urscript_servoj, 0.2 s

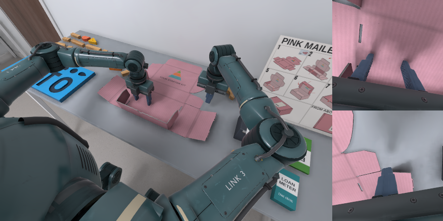R joints 87 33 -86 70 86 -92 39, 569 -216 820, -1 -1 -100, -2 -100 1, 0. L joints 82 22 -89 90 83 -88 68, 472 59 775, 1 0 -100, -1 -100 0, 59. Torso joints 260. Base. Camera 114 -257 1303, 53 29 -80, 46 -89 -1
servoj([1.5140, 0.5706, -1.4971, 1.2228, 1.5082, -1.6102, 0.6746]) # right
rq_move(255) # right
servoj([1.4396, 0.3918, -1.5617, 1.5763, 1.4456, -1.5312, 1.1784]) # left
rq_move(118) # left
set_torso([0.260])
set_base([0.000, 0.000, 0.0000])

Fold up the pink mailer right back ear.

servoj([1.4682, 0.5349, -1.5045, 1.1761, 1.4788, -1.5636, 0.6654]) # right
servoj([1.4221, 0.3847, -1.5758, 1.5639, 1.4330, -1.5150, 1.1747]) # left
rq_move(115) # left
